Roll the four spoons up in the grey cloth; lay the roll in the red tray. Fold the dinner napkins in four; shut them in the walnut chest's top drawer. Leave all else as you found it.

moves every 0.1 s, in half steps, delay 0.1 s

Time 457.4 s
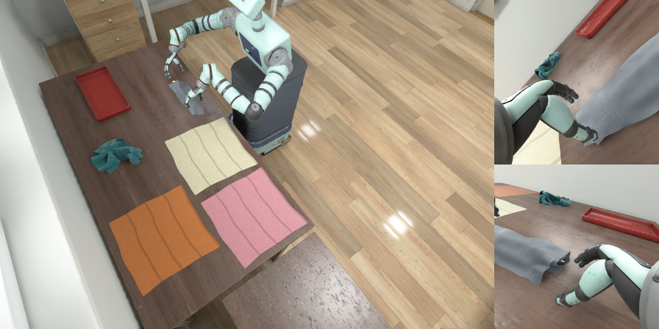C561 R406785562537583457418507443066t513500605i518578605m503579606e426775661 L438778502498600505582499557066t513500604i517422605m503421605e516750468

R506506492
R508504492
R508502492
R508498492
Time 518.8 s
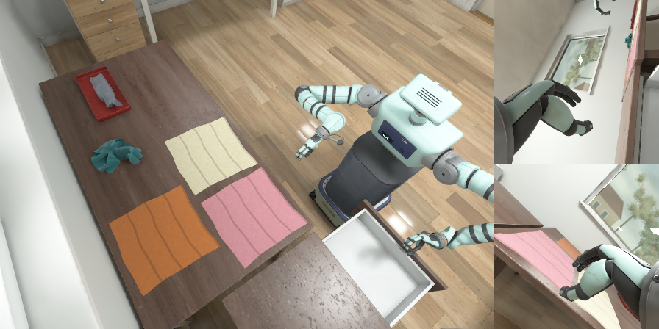C561 R570757409465589471427454450042t513512605i518567605m504567606e580753501 L666769311424537447559575469040t513486604i518434605m504433605e751705327

R503526470496500511500t500501500i500499500m500499500 L425500497525490502500t500501500
R503526469495500513500 L420502500527490502500i500499500
R501526469493502514500 L419502506527488500500
R502526473493502514500 L421504514527488500500
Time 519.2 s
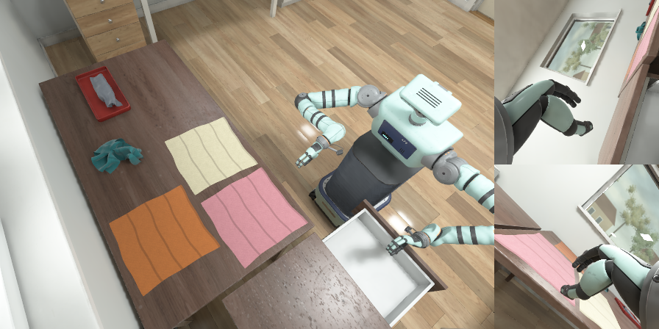C561 R570763401456584468431446452039t513514604i518565605m504566605e581761495 L649770310428547449560580489040t513487604i517434605m504434605e750717321

R501526477493502512500e504516491 L423506524529488500500e460584468
R499526478492502510500e507520486 L425506532528486498500
R497526480494502510500 L427508539528486498500
R498526482494502510500 L428510543528486498500
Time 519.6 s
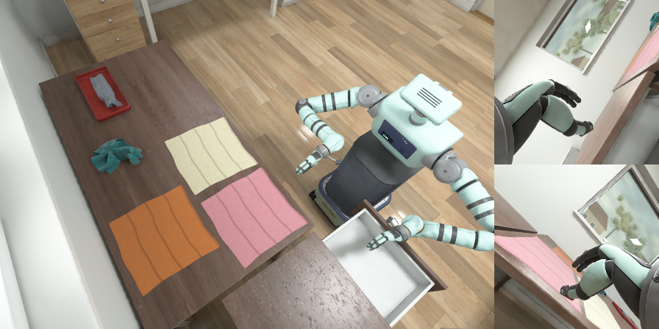C561 R570770395449578465435438456040t513514605i518565605m504566605e583766491 L632773315434558453560579512040t513487604i518434605m504434605e742735315

R498522484492502510500 L430508543526488496500
R499520486494500510500 L441508536522490497500
R499518488496500507500 L452506532520490497500e431546502
R500512492495502505500 L466502522514492499500
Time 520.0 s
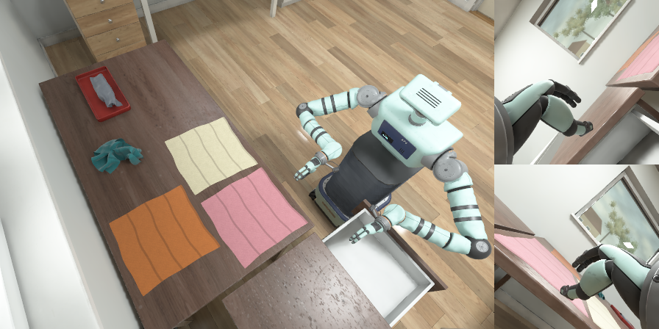C561 R569775391443573462439431460040t513514605i518565605m504566605e585771488 L618776324439568459560573532040t513487604i518434605m504434605e725752312

R501506496 L479500515508496498500
R502500500499500502500 L490498509504498499500
hold
hold
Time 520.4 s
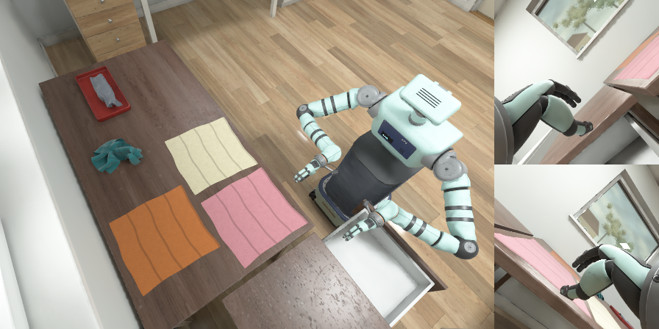C561 R569777390441571461441429462040t513514605i518565605m504566605e585773487 L613777326441571461560570539040t513487604i518434605m504434605e717757313

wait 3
L502496500
R500496502
hold
hold
R500498502 B500499500
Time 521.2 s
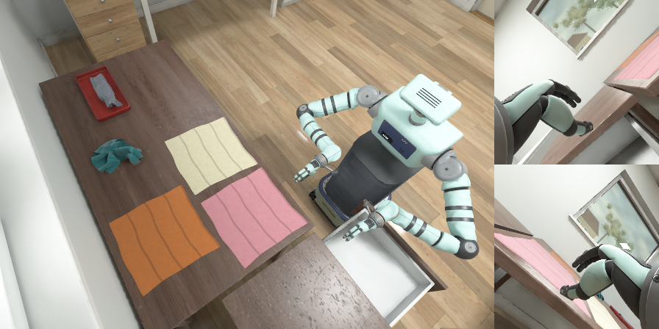C561 R569777390441571461441429462040t513514605i518565605m504566605e585773487 L614776326441571461559571539040t513487604i518434605m504434605e718757313

B501492501
B503479502
B505465503
B506453504
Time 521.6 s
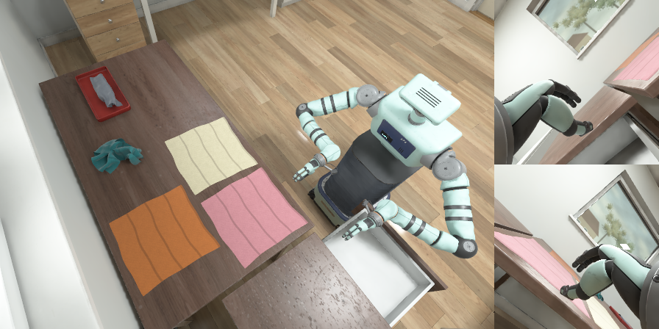C561 R567777392441571461441429461040t513514605i518565605m504566605e583773490 L612777328441571461559571539040t513487604i518434605m504434605e715757316

B507446505
B508444505
B508446504
B507452504
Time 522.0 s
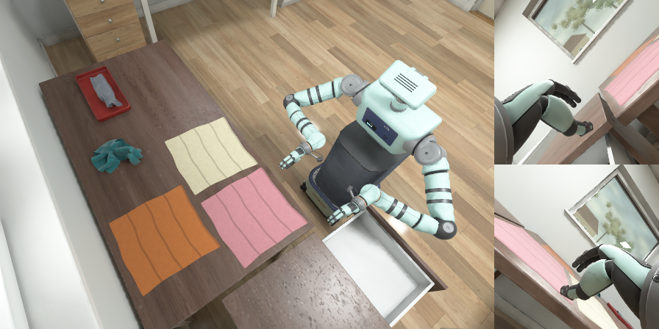C561 R551777409441571460441429461040t513514605i518565605m504566605e567773506 L597776345442571460559571539040t513487604i518434605m504434605e702757334

B505463503
B503476502
B501490501
hold
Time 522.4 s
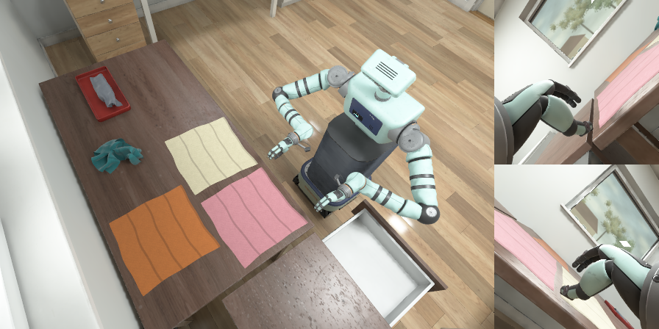C561 R540777420442571459442429460040t513514605i518565605m504566605e555773517 L587776357442571459559571540040t513487604i518434605m504434605e692757346

hold
hold
hold
hold
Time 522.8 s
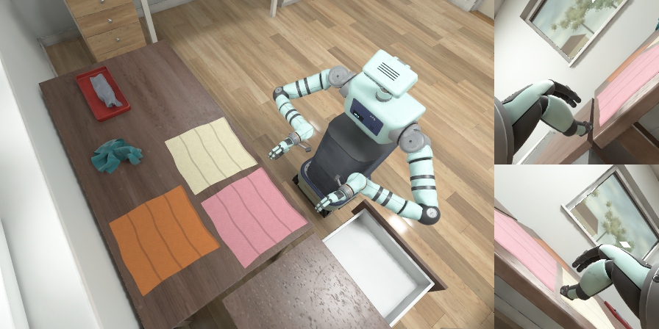C561 R541777419442571460442429460040t513514605i518565605m504566605e555773517 L588777356442571460558571540040t513487604i518434605m504434605e692757347

hold
hold
R502500500t500497500i500503500m500502500 L500502500t500503500i500497500m500497500
R500506500t500491500i500508500m500508500 L498506500t500509500i500491500m500491500
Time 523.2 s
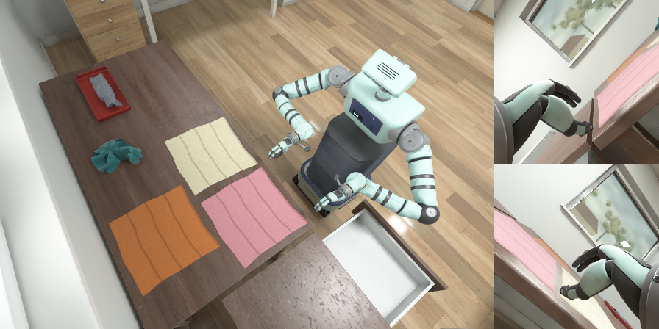C561 R541777420442571460442429460040t513514605i518565605m504566605e555773517 L587776357442571460558571540040t513487604i518434605m504434605e692757347

R500516500t500487500i500513500m500513500 L494514501t500508500i500492500m500492500
R500522498 L492520502
R497524497 L492524500
R497526497 L491526498
